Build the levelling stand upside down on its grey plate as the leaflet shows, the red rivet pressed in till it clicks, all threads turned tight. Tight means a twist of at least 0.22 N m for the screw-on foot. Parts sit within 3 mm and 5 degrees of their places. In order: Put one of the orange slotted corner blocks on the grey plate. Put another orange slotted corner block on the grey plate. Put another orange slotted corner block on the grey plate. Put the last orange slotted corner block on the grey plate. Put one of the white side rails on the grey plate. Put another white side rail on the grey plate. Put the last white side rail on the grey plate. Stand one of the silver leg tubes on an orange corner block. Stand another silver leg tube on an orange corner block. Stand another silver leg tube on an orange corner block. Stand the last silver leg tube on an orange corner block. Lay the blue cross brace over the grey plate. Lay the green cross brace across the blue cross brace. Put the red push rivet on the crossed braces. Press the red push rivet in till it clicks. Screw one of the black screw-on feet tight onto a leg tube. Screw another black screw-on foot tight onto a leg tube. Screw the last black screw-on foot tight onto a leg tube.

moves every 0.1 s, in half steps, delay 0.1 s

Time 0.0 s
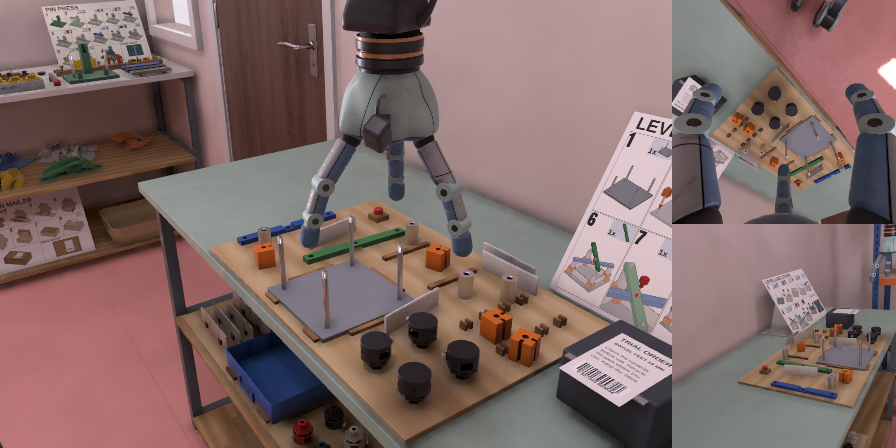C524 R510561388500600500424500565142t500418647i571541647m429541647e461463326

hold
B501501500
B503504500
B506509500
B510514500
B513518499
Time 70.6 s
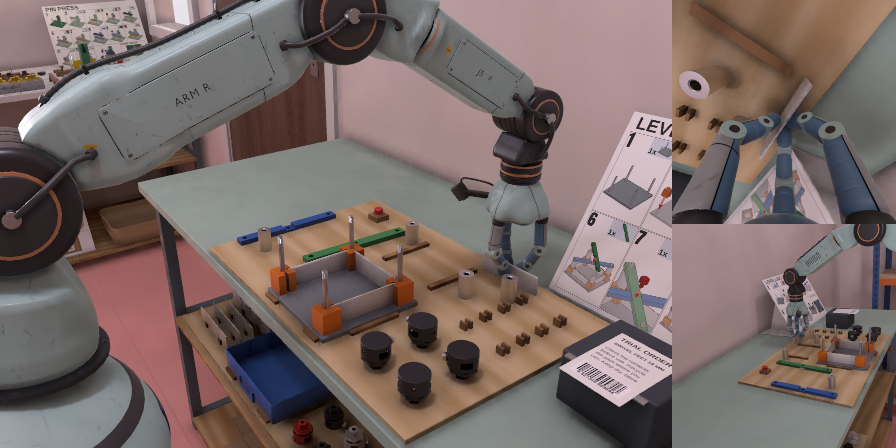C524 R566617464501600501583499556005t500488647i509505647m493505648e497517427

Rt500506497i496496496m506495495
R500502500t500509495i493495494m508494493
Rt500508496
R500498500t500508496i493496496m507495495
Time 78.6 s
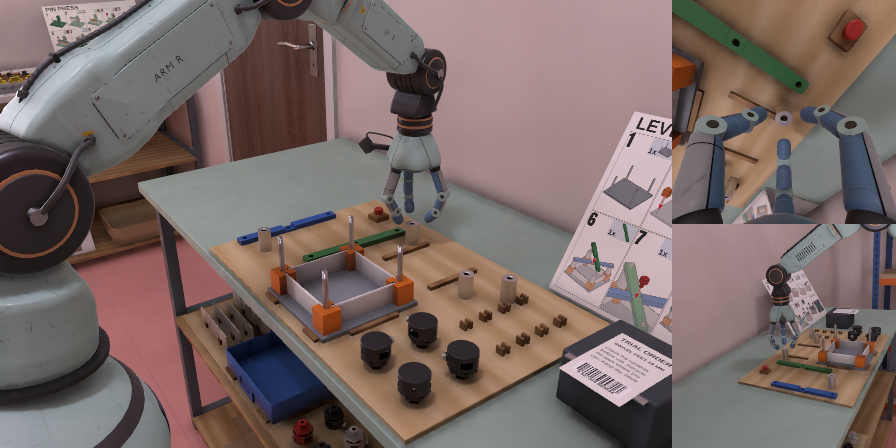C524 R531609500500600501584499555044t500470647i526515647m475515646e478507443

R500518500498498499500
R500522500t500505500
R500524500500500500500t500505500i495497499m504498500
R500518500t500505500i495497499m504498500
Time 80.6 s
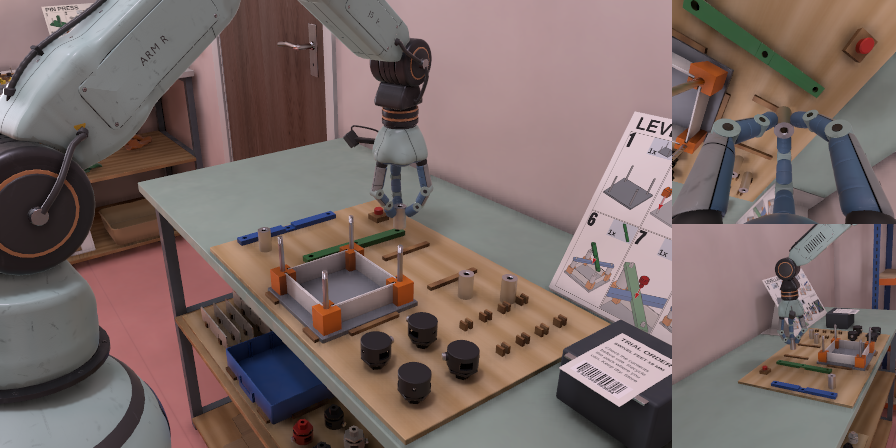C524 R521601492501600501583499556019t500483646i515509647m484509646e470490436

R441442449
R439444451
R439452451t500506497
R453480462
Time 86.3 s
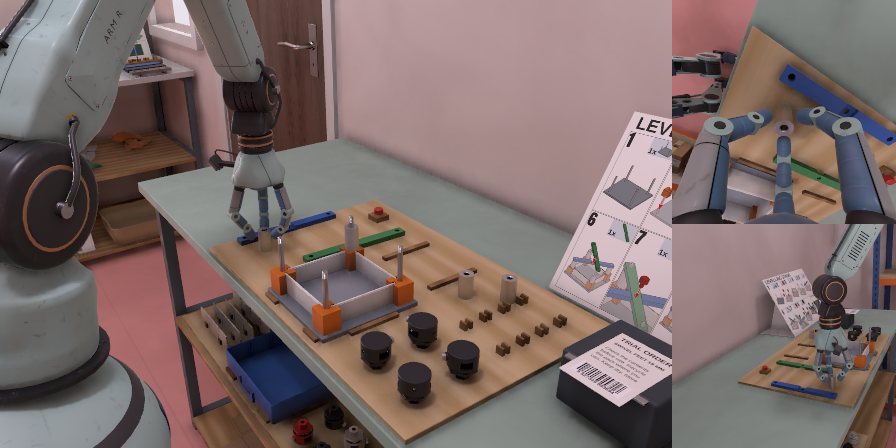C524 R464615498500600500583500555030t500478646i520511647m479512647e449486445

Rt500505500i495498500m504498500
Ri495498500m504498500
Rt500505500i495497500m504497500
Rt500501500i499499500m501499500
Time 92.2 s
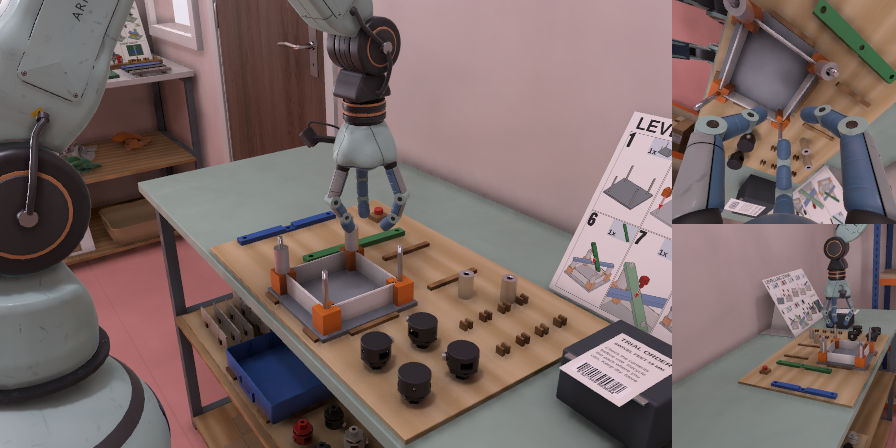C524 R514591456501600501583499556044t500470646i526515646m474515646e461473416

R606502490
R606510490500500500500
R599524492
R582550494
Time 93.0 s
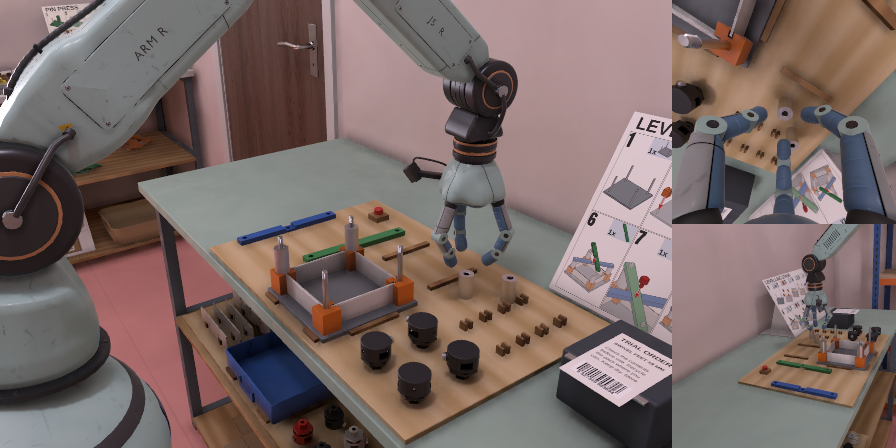C524 R546608453500600501583500556044t500470646i526515646m474515646e485493421

hold
hold
hold
R500510500t500505500i496497500m504498500
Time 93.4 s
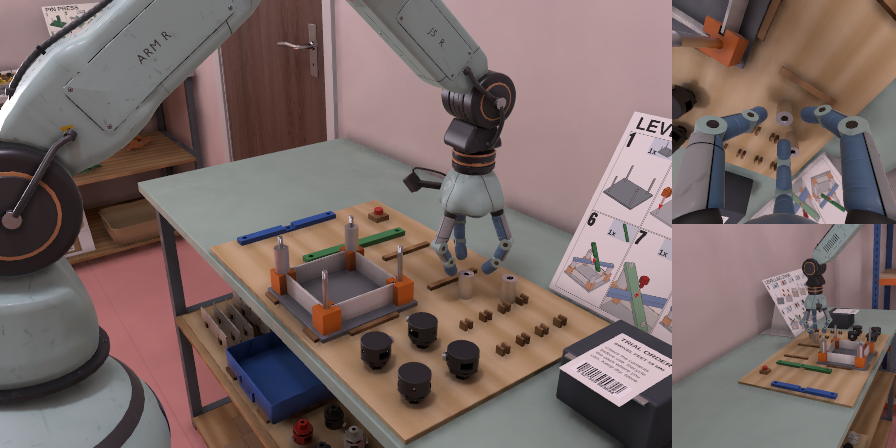C524 R546609453501600501583499556044t500470646i526515646m474515646e485493421

R500520500499502502500
R500524500m504498500
R500522500500500500500t500505500i496498500m504498500
R500516500t500505500i496498500m504498500
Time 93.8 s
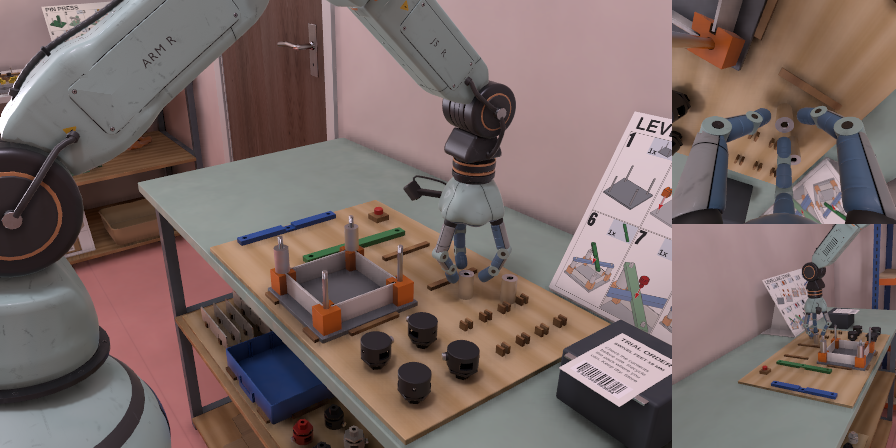C524 R546614453500600500584500555035t500475646i522512647m478513647e487496422

R500512500i496498500m504498500
Rt500505500i496498500m504497500
Rt500505500i496498500m504497500
Ri496498500m504497500
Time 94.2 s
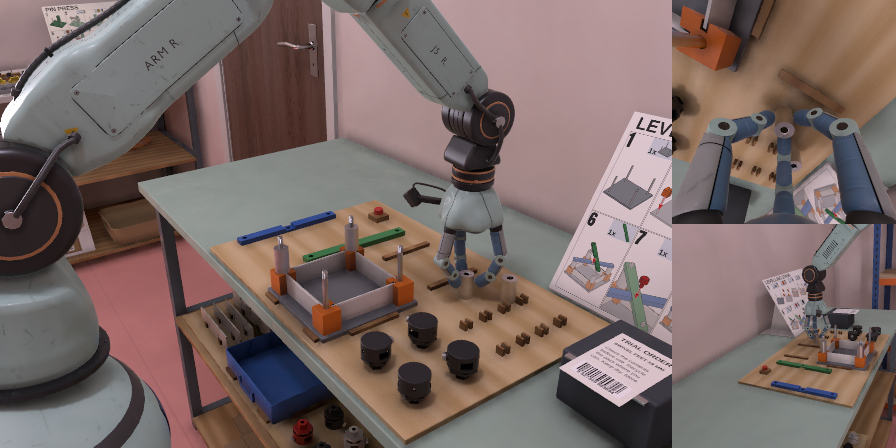C524 R546615453500600500583500555025t500480646i518510647m482511647e487497423

Rt500505500i496497500m504498500
Rt500501500i496497500m502499500
Rt500502499i497498499m503499499
R500500500t500505497i493497496m507496496
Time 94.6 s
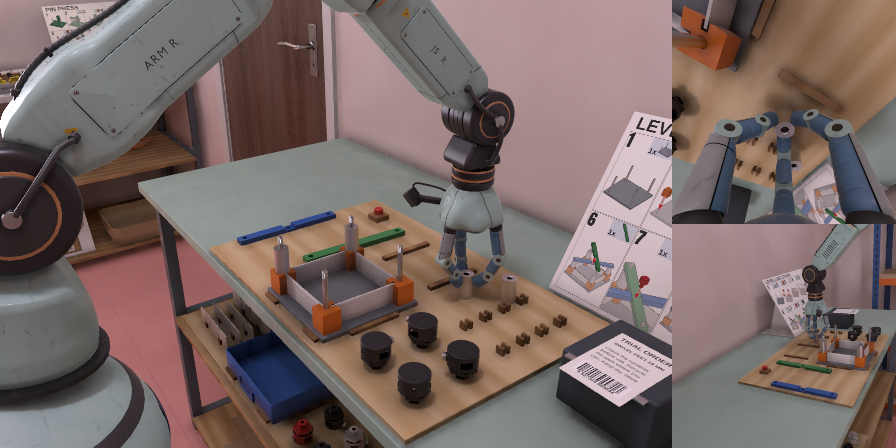C524 R546615453500600501583500555020t500483647i515509647m484509647e487497423

R500496500i494497496
R500482500
R496464499t500504498m506497497
R481440498
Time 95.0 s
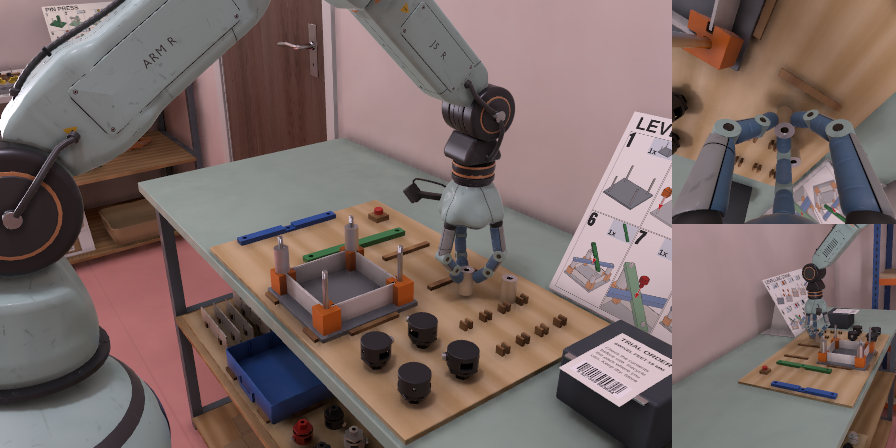C524 R546611453500600501583499555018t500484646i515509646m484509646e486494422

R461424494i495497498
R444422490
R428426488t500505498i494496497m507496497
R420432487t500506498i493496497
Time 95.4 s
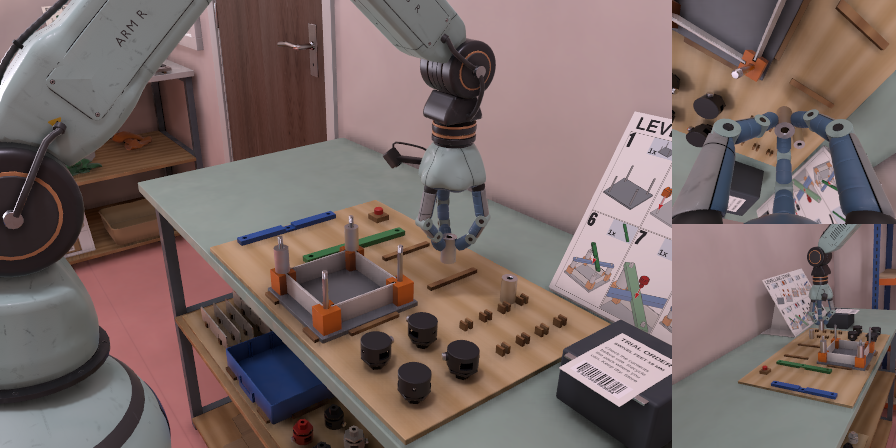C524 R534595451501600501583499555018t500484646i515509646m485509646e473480417

R423444487i492495496m508495496
R439474489
R461504494
R483510499
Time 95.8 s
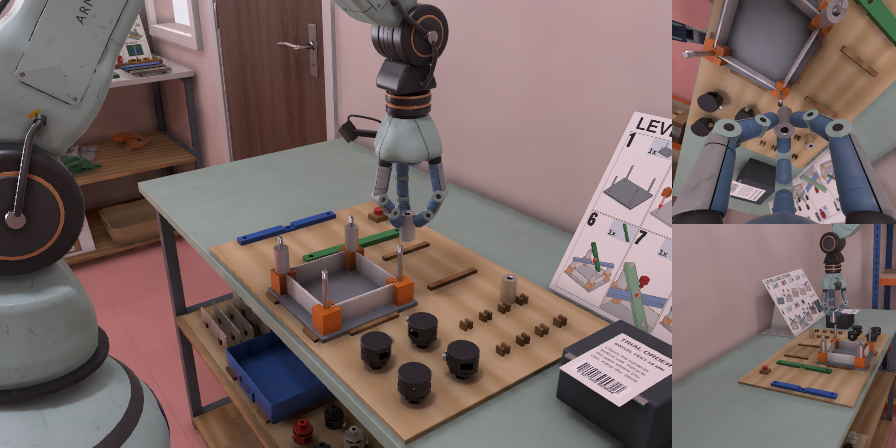C524 R521588449501600501583499555018t500484646i515508646m485509646e463472413

R496504499
R498500499499500502500
R500500500
hold
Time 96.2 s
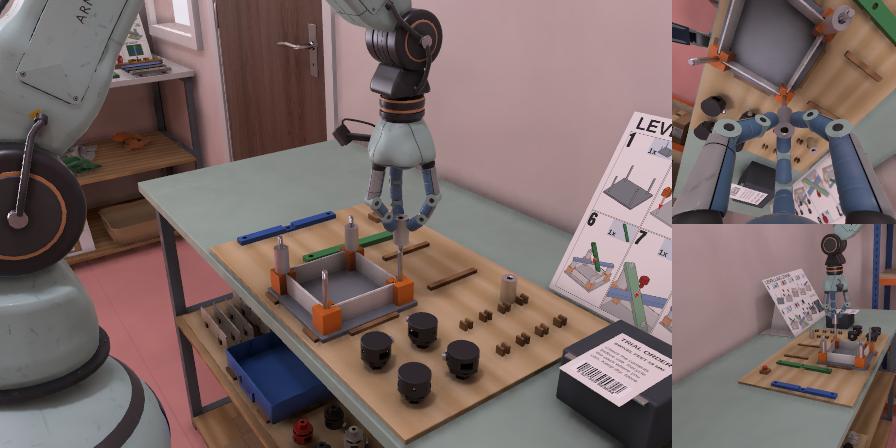C524 R520589449500600500583500555018t500484646i515508646m485509646e463472413

hold
R500504500500500503500
R498506499
R500508500
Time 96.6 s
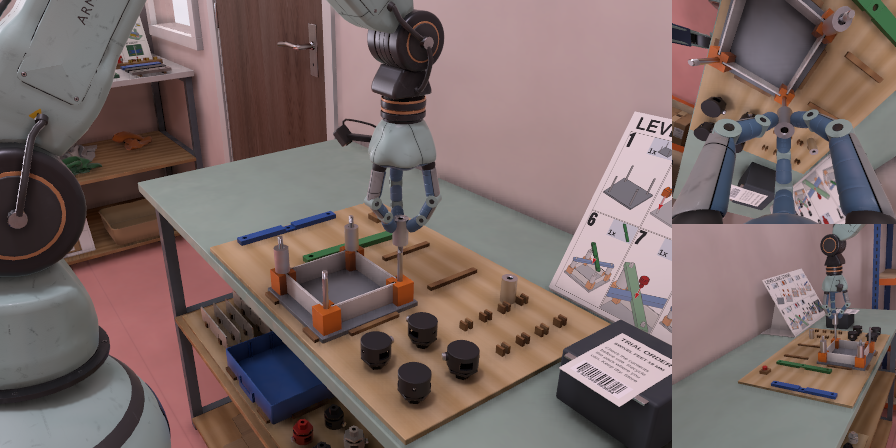C524 R520590449499600500583501555018t500484646i515508646m485509646e463473414

R500508500
R500508500
R500508500
hold
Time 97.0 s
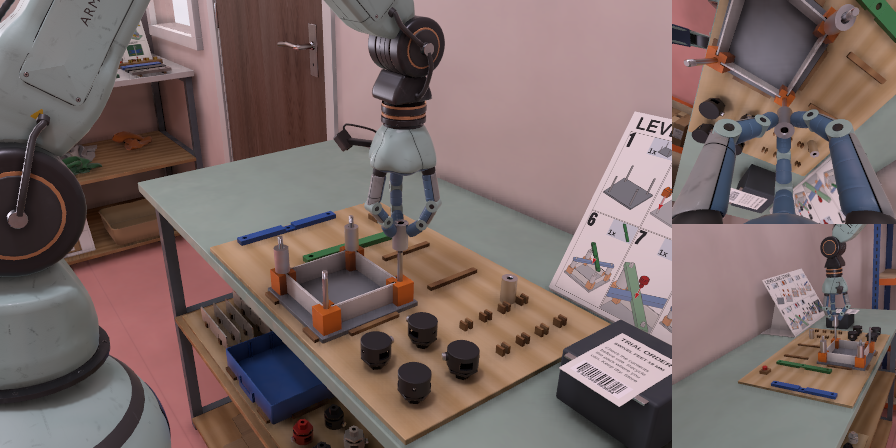C524 R520591449499600500583501555018t500484646i515508646m485509646e464473414

hold
hold
R500520500
R500542500
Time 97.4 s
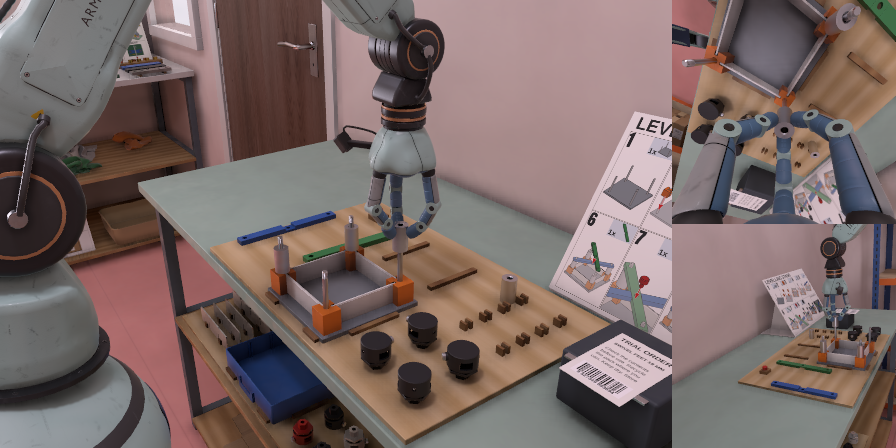C524 R520593449499600500583501555018t500484646i515508646m485509646e465474415

R500552500
R500552500
R500538500500500500500
R500522500
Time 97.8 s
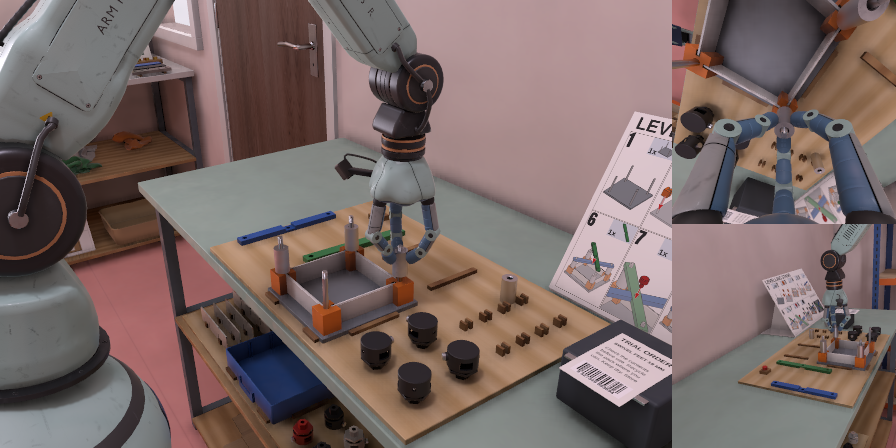C524 R520604449498600500583501555018t500484646i515508646m485509646e470479418

R500510500
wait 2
Rt500503498i496498498m504498498
R500498500t500499500i499500500m501500500
Rt500498500i502501500m498501500
R500496500t500496500i504502500m496502500
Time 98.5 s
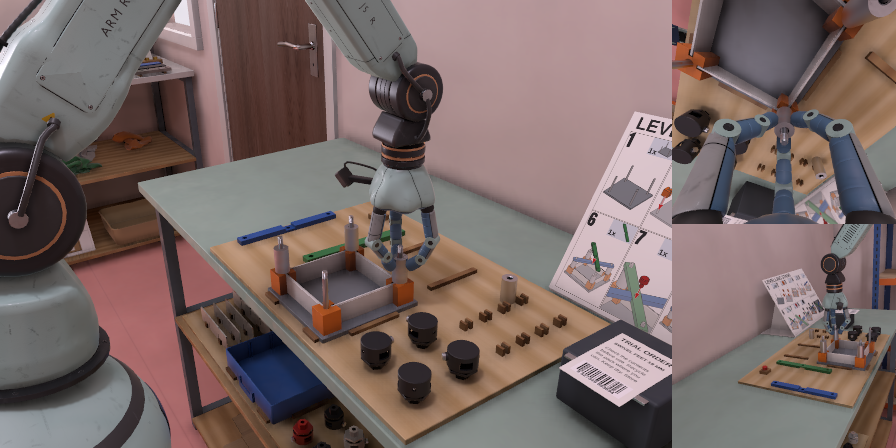C524 R520605449499600500583501555020t500483646i515509646m484509646e471479418

R500484500t500489500i509505500m491505500
R503468500t500488500i510506500m490506500
R521450499m493504500
R544442500
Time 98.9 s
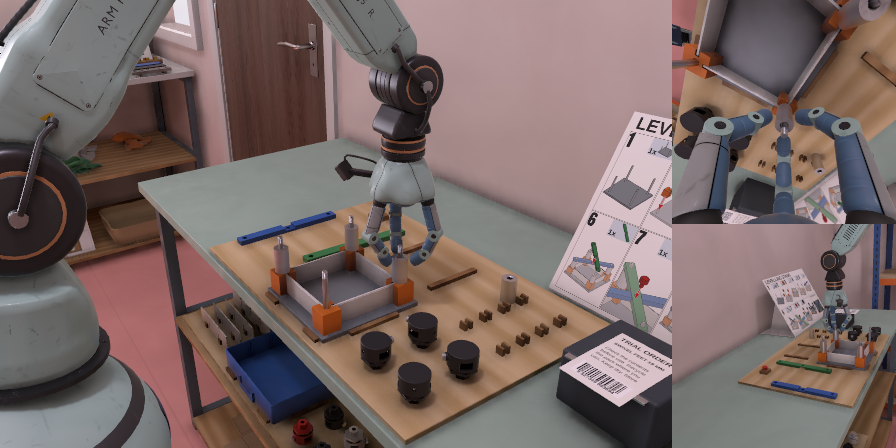C524 R521600449499600500583501555039t500472647i524514646m476514646e468477416

R571472501m499501500
R592510500
R600534501
R600542501500500497500
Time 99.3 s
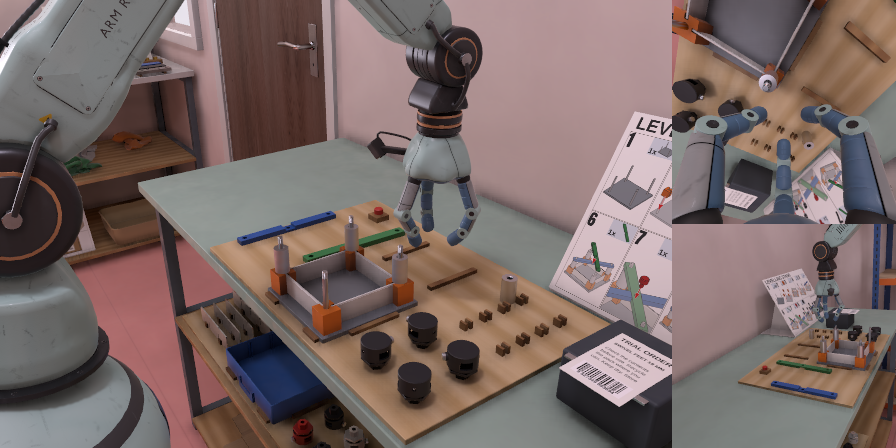C524 R538596449498600500583502555045t500470646i526515646m474515646e478485417

R598546500
R591544499
R567542500503500497500
R541536500
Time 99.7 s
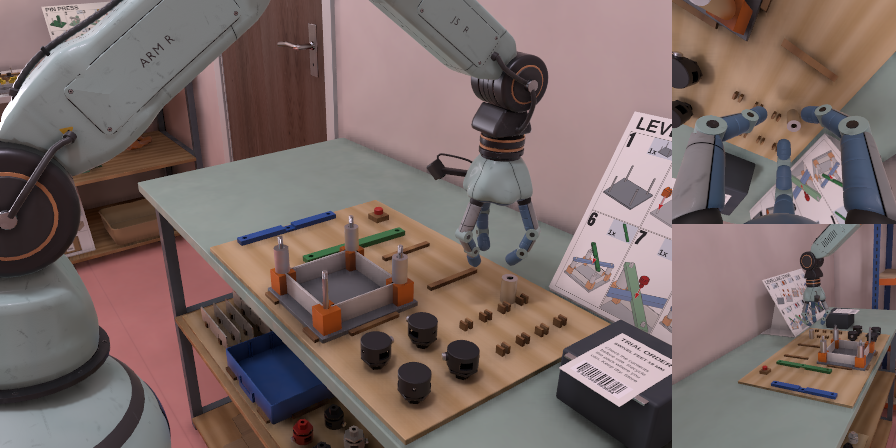C524 R558605449499600500583501555045t500470646i526515646m474515646e492500419

R518520499
R506508499500500497500
hold
R499500502
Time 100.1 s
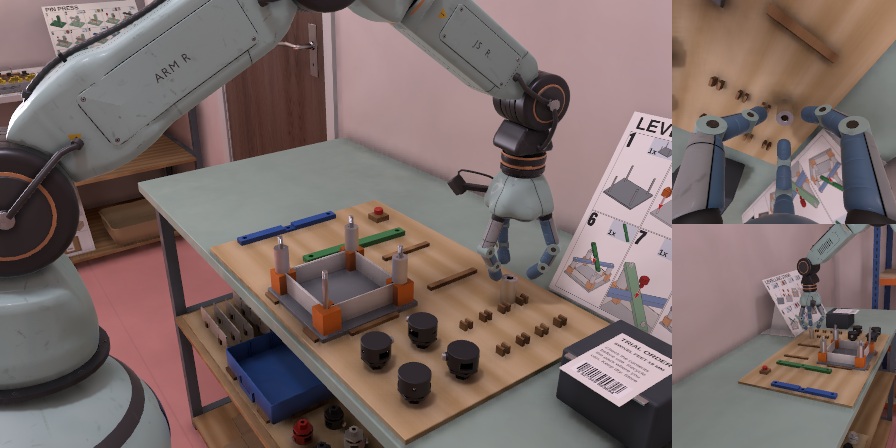C524 R562609449500600500583500555045t500470646i526515646m474515646e493503419

Rt500505500i496498500m504498500
R499508502
R499518502t500505500i496498500m504498500
R500524500t500505500i496498500m504498500
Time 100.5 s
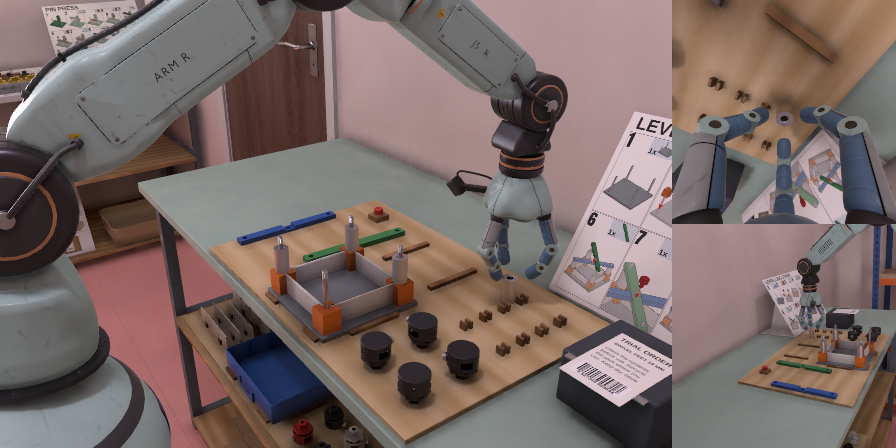C524 R562610449500600500583500555039t500473647i524514646m476514646e493503419

R500522500t500505500i496498500m504498500
R500518500t500505500i496498500m504498500
R500512500t500505500i496497500m504498500
Rt500505500i496497500m504498500
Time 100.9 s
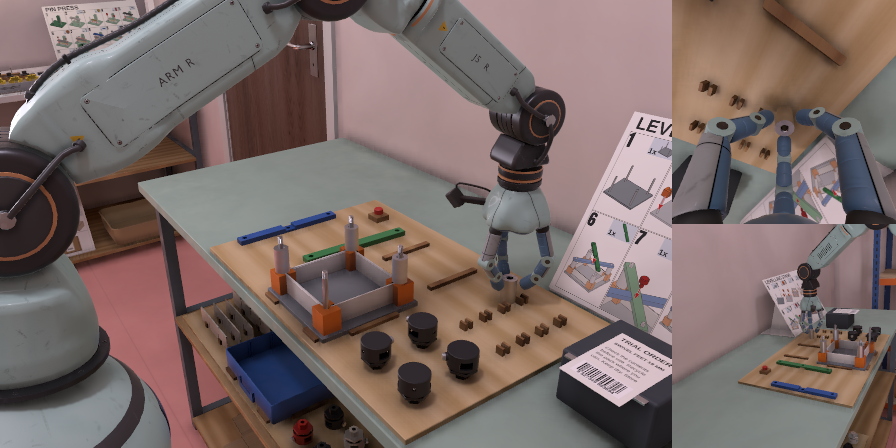C524 R562615449500600500583500555028t500479646i520512646m481511646e495506420

Rt500505500i496497500m504497500
Rt500505500i496498500m504497500
Rt500501500i496498500m504497500
Rt500502499i498499499m502499499
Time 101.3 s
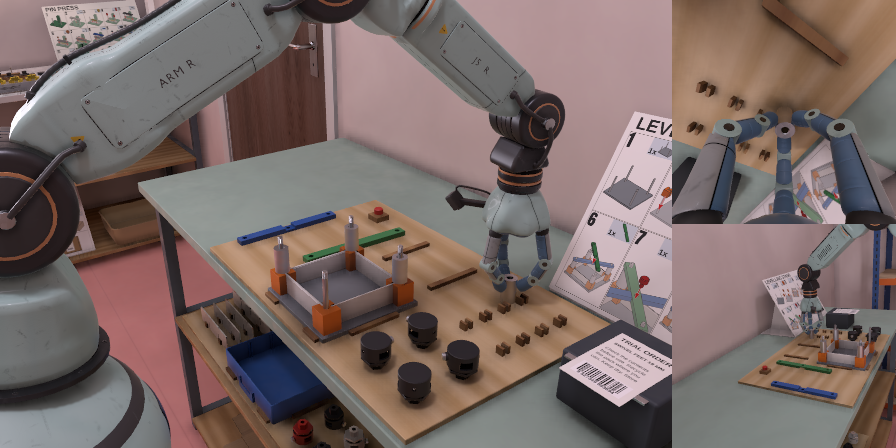C524 R562615449500600500583500555020t500484647i516509647m484510647e495505420

Rt500505497i494496496m506496496
Rt500508496i492495495m509495495
R499496502t500507497
R497482500i493496497
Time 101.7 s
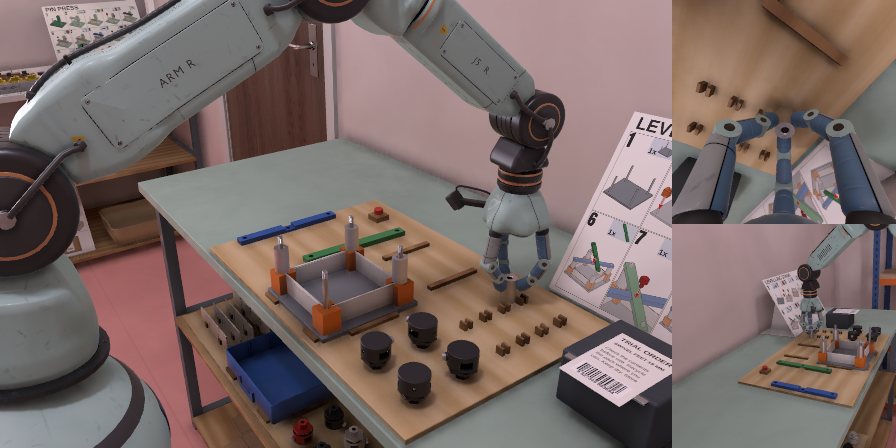C524 R562615449500600500583500555018t500484646i515509646m485509646e495505420

R487468497m508495496
R456460488t500504498i495497498m505497497
R424456482
R407458479
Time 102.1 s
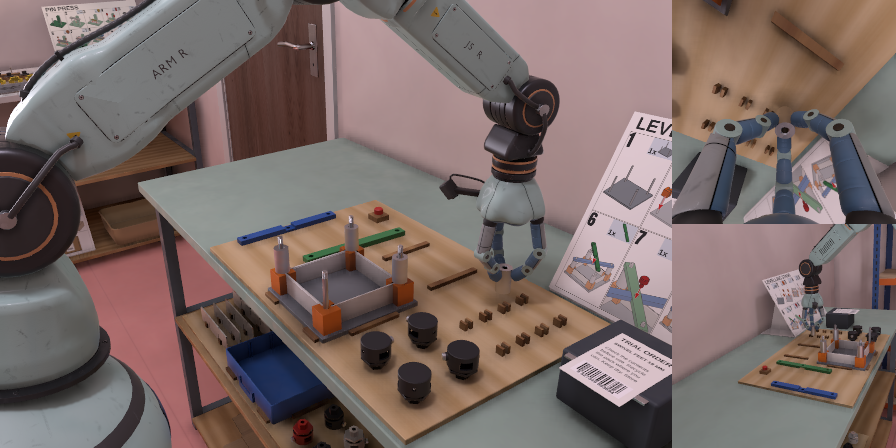C524 R555608448501600500583499555018t500484646i515509646m485509646e487494418

R402460475t500505498i494496497m506496497
R402462475t500506498i493496497m507495497
R402462475
R402460475t500506497i492496496
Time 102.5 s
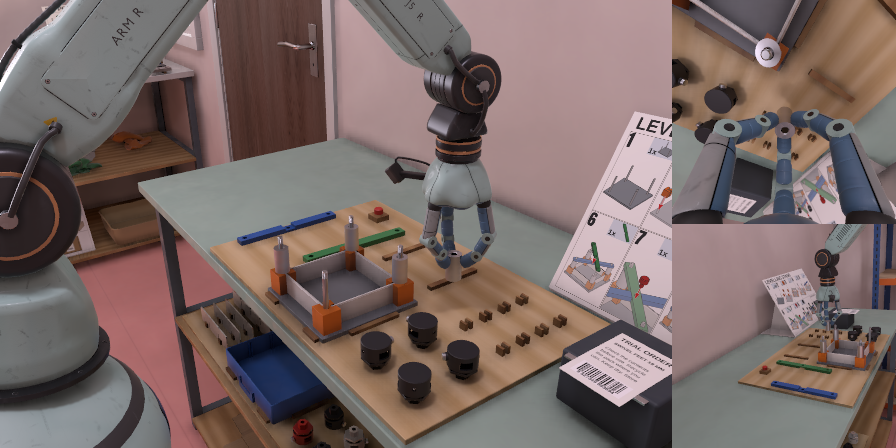C524 R533599442501600501583499555018t500484646i515509646m485509646e472478414

R401460476
R401462476
R401462476
R399464475
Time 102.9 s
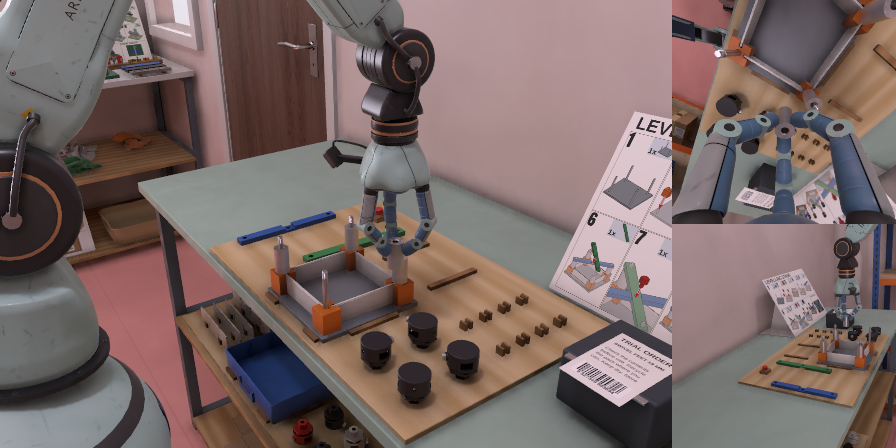C524 R512591437501600501583499555018t500484646i515509646m484509646e454466407

R406472476
R430494482
R459516490
R483516496t500505498i495496498m507496497
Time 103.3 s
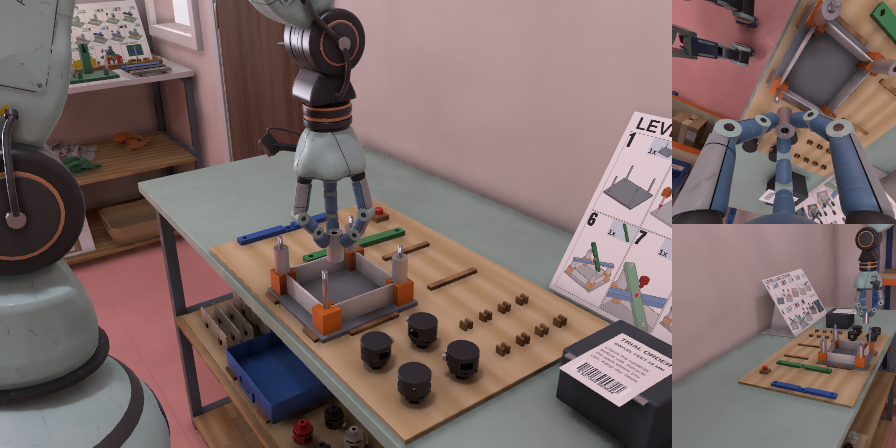C524 R494587432501600501583499555018t500484646i515509646m484509646e443461401

Rt500504498i496497498m506497497
hold
R500500500m505497498
hold
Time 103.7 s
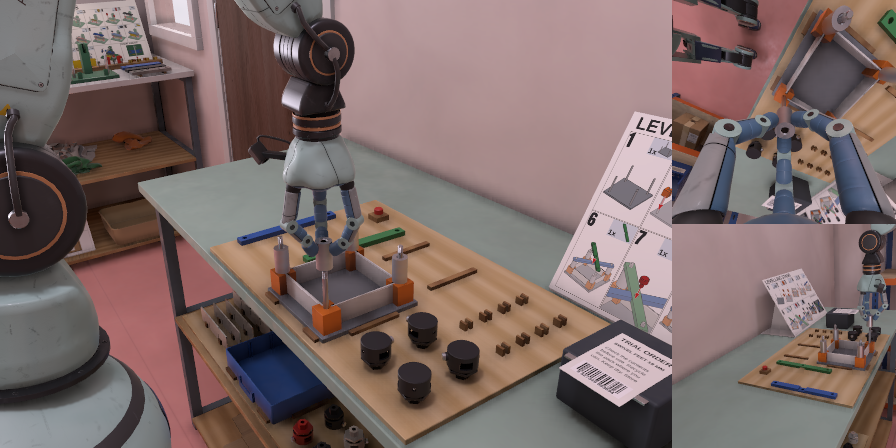C524 R493589431500600500583499555018t500484646i515509646m485509646e443461402

R500504500
R500506497
R500508497503500500500
R498508499
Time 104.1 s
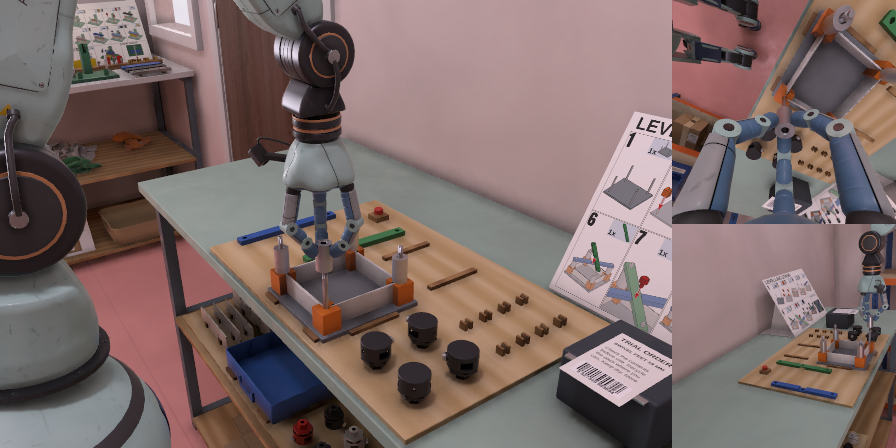C524 R493590431500600501583499555018t500484646i515509646m484509646e444462402

R499508502500500500500
R500508500
R500506500
hold
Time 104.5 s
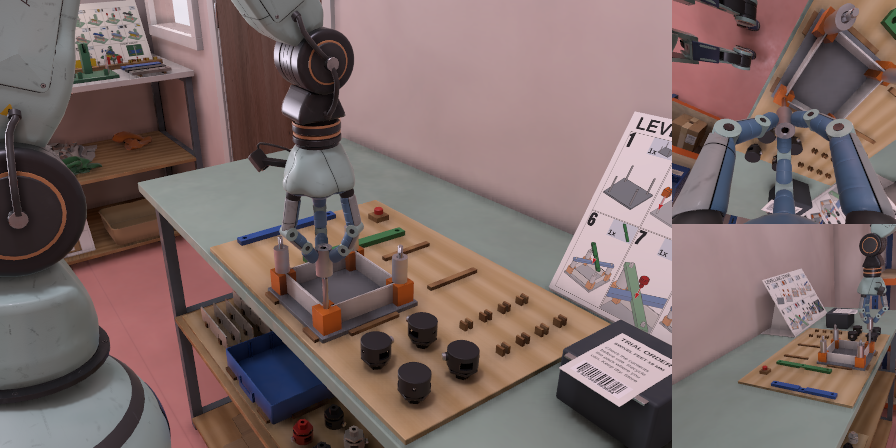C524 R493592431500600501583499555018t500484646i515509646m484509646e445462403

hold
R500520500
R500542500
R500552500
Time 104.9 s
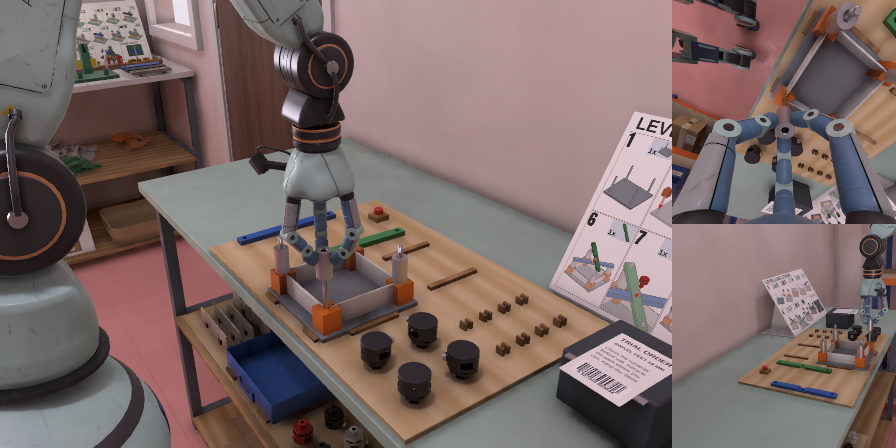C524 R493595431500600501583499555018t500484646i515509646m484509646e449464405

R500550500i494497497m506495497
R500538500t500505498i493496497m507495497
R500522500t500506498m508495496
R498510499
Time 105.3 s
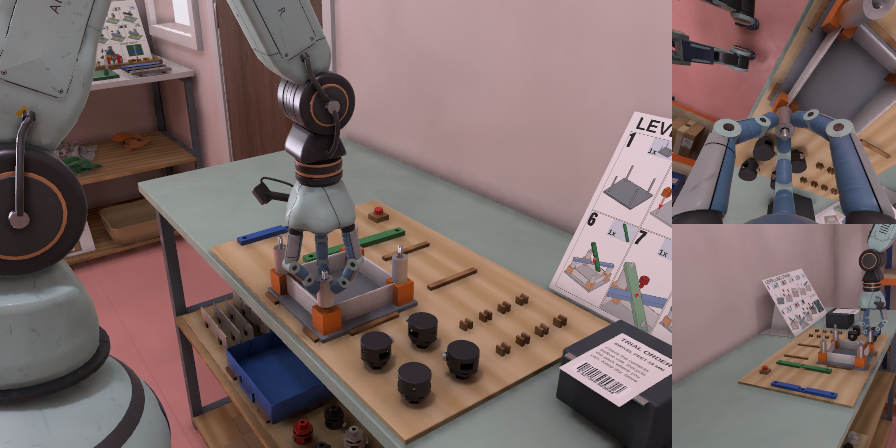C524 R493604431500600501583499555018t500484646i515509646m484509646e455467409

hold
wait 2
Rt500502499i496497498m505497498
Rt500487504i510506504m490505504
Rt500465507i527516507m469518506
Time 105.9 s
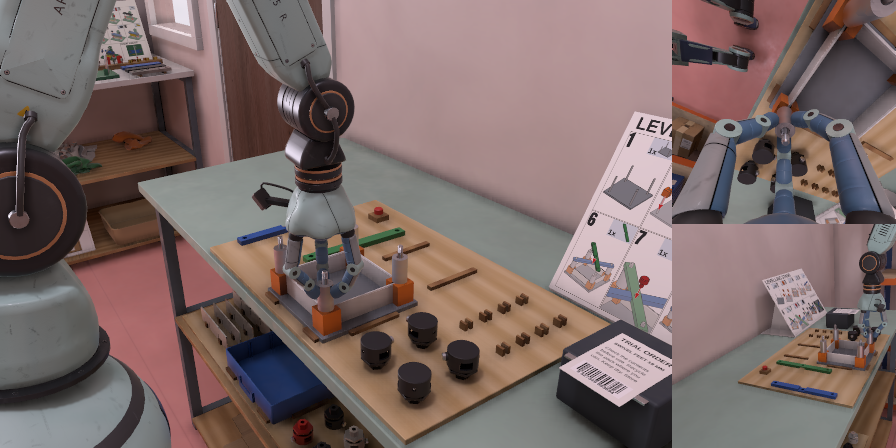C524 R493605431500600501583499555018t500484646i515509646m484509646e455467409

R500502500t500443503i546527503m457525504
Rt500451498i541524499m461523499
Rt500469495i532518494m469518494
Rt500485495i518510494m481511494
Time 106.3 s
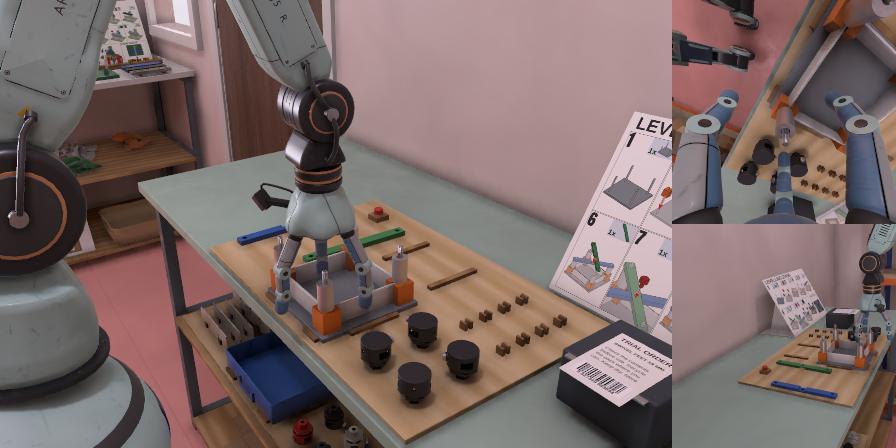C524 R493605431500600501583499555126t500426649i561535650m440535650e455467409

Rt500492497
Rt500495498
Rt500496499
Ri501501500
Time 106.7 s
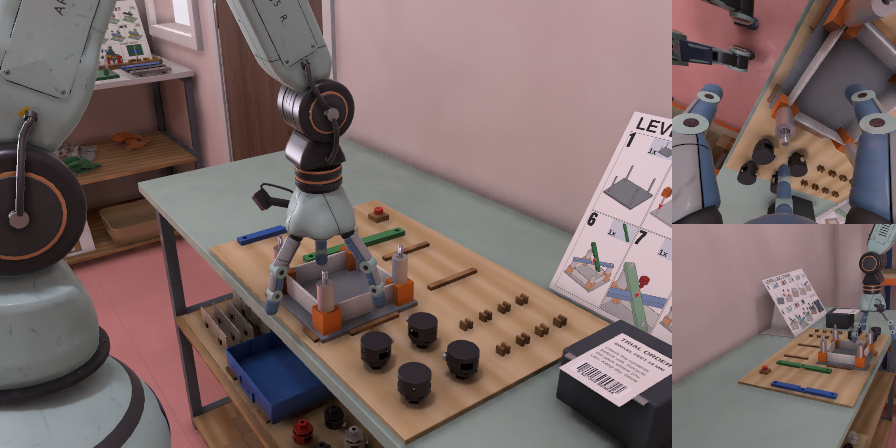C524 R493605431500600501583499555142t500418647i570540646m429541646e455467409

Rt500501500
R500490500500502500500t500514500i489494500m511494500
R500474500500504500500t500513500
R500460500500510500500t500511500i490494500m510494500
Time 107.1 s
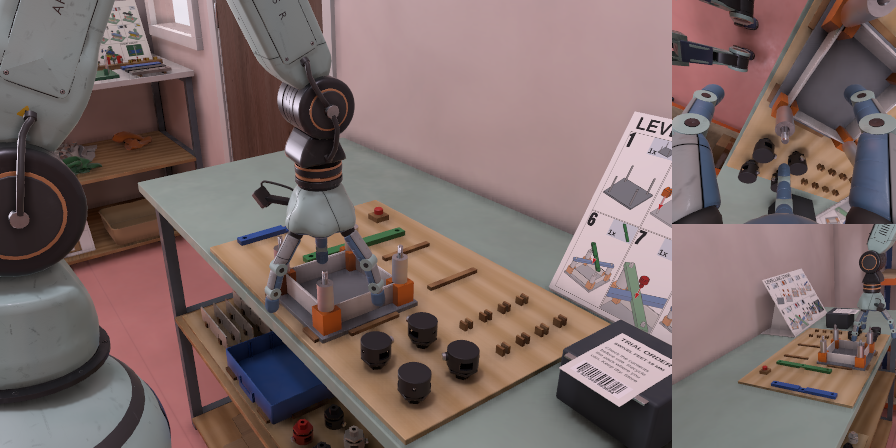C524 R493603431500600501584499554129t500427647i562536647m437536647e453466408

R500450503500518500500t500507500i491495500m509494500
R498448509500524500500t500506500i490494500m510494500
R496448517500524500500t500505500i490494500m510494500
R495456529499524502500t500506500i490494500m510494500
